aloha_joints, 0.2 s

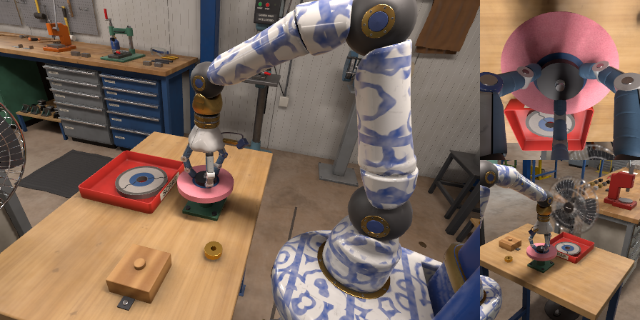R joints 9 13 6 109 -1 58 -72, 462 -27 105, 0 1 -100, 36 93 1, 51, tips 0 -33 146, 29 17 146, -29 17 146. Torso joints 495. Base. Camera 192 469 503, 29 -80 -52, -92 -38 8
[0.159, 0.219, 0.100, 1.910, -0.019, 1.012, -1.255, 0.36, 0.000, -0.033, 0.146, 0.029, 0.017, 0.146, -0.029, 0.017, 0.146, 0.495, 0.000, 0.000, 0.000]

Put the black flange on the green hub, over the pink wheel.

[0.158, 0.219, 0.100, 1.910, -0.020, 1.012, -1.254, 0.26, 0.000, -0.034, 0.146, 0.029, 0.017, 0.147, -0.029, 0.017, 0.147, 0.495, 0.000, 0.000, 0.000]
